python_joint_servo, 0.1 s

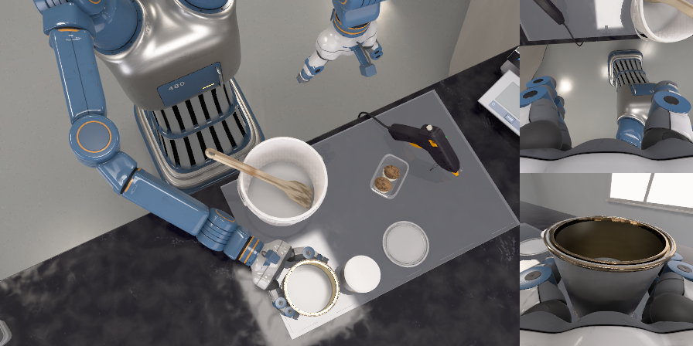R joints 20 91 56 55 -67 -12 69, 792 20 90, 84 54 -9, 55 -84 2, 101, tips 0 -62 117, 14 62 118, -16 62 118. L joints -7 15 -3 85 -19 82 97, 457 242 321, 0 0 -100, 0 -100 0, 115, tips 0 72 116, 15 -71 117, -15 -71 117. Torso joints 215. Camera 801 -82 1098, -26 12 -96, 43 90 0
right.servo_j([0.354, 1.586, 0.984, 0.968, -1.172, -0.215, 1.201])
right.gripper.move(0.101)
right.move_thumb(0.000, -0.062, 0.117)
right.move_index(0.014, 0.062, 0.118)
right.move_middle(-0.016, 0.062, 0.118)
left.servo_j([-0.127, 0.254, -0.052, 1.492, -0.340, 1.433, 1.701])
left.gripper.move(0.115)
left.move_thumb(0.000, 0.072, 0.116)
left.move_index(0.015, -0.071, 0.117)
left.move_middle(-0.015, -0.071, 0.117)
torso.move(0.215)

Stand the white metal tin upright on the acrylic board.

right.servo_j([0.351, 1.595, 0.985, 0.960, -1.172, -0.218, 1.202])
right.gripper.move(0.087)
right.move_thumb(0.000, -0.036, 0.117)
right.move_index(0.016, 0.040, 0.120)
right.move_middle(-0.014, 0.039, 0.120)
left.servo_j([-0.127, 0.253, -0.052, 1.493, -0.339, 1.432, 1.701])
